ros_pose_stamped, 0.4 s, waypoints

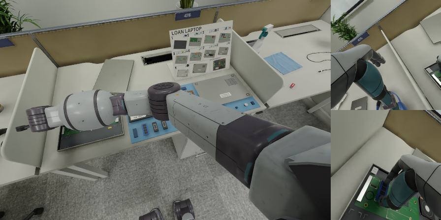R 646 358 784, 0 4 -100, 100 -4 0, 26, tips 21 25 153, 22 87 155, 9 55 79. L 641 580 1022, 0 0 -100, -100 0 0, 119, tips 21 13 152, 30 -130 154, 6 -130 154. Base. Head -17 58. Camera 180 -20 1432, 51 -15 -85, -29 -96 0
right_pose: {position: {x: 0.6460, y: 0.3584, z: 0.7837}, orientation: {x: -0.722, y: -0.692, z: -0.016, w: 0.014}}
right_gripper: {position: 0.0256}
right_thumb: {thumb_x: 0.0212, thumb_y: 0.0254, thumb_z: 0.1534}
right_index: {index_x: 0.0222, index_y: 0.0875, index_z: 0.1548}
right_middle: {middle_x: 0.0088, middle_y: 0.0554, middle_z: 0.0792}
left_pose: {position: {x: 0.6414, y: 0.5797, z: 1.0222}, orientation: {x: -0.707, y: 0.707, z: 0.000, w: 0.000}}
left_gripper: {position: 0.1190}
left_thumb: {thumb_x: 0.0214, thumb_y: 0.0135, thumb_z: 0.1519}
left_index: {index_x: 0.0299, index_y: -0.1296, index_z: 0.1536}
left_middle: {middle_x: 0.0058, middle_y: -0.1301, middle_z: 0.1545}
base: {forward: 0.0000, left: 0.0000, turn_left: 0.000}
head: {pan: -0.290, tilt: 1.009}

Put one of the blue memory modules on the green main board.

right_pose: {position: {x: 0.6459, y: 0.3585, z: 0.7741}, orientation: {x: -0.722, y: -0.692, z: -0.016, w: 0.014}}
right_gripper: {position: 0.0105}
right_thumb: {thumb_x: 0.0223, thumb_y: 0.0372, thumb_z: 0.1514}
right_index: {index_x: 0.0243, index_y: 0.0764, index_z: 0.1521}
right_middle: {middle_x: 0.0089, middle_y: 0.0555, middle_z: 0.0791}
left_pose: {position: {x: 0.6416, y: 0.5798, z: 1.0218}, orientation: {x: -0.707, y: 0.707, z: 0.000, w: 0.000}}
